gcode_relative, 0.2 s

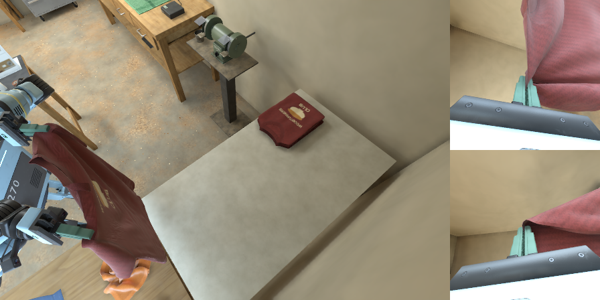R 712 -367 691, 95 -27 -16, -21 -15 -97, 2. L 520 -37 687, 99 -9 -13, -14 -9 -99, 2. Base. Camera 1059 -483 1215, -1 48 -88, 99 -12 -7

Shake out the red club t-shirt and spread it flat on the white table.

T1 G91 G1 X0.0 Y0.0 Z0.0 A0.0 B0.0 C0.0 S0.0
T2 G91 G1 X0.0 Y0.0 Z0.0 A0.0 B0.0 C0.0 S0.2
M100 (base) -11.9 -7.5 0.0
